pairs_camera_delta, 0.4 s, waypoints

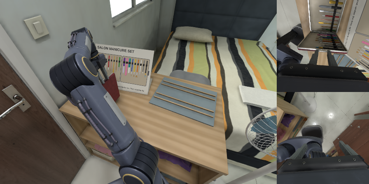R 349 394 80, 0 72 70, 39 64 -66, 110. L -183 -69 697, 29 77 57, 41 -64 65, 30. Base. Head 67 44. Camera 660, 0 -71 -70

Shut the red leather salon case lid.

R: position x=+0 y=+0 z=+0 rotation rx=+0.0 ry=-0.1 rz=+0.1 | L: position x=-2 y=-1 z=+0 rotation rx=+0.1 ry=+0.0 rz=+0.0 grip=+12 | base forward=+0 left=+0 turn_left=+0.0
